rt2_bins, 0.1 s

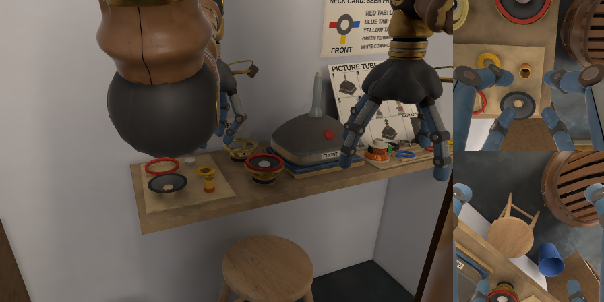R 313 -263 927, 0 0 -100, 0 100 0, 195, tips 0 -110 179, 109 0 179, 0 109 179, -109 0 179. L 571 22 922, 0 0 -100, -75 -66 0, 65, tips 0 42 179, 42 0 179, 0 -42 179, -42 0 179. Camera -91 261 1180, 85 -36 -39, -40 -92 -2

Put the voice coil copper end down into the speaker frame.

0 128 128 121 128 128 128 0 128 128 128 128 128 128 128 128 128 128 128 128 128 128 121 128 128 128 170 128 128 128 128 128 128 128 128 128 128 128 128
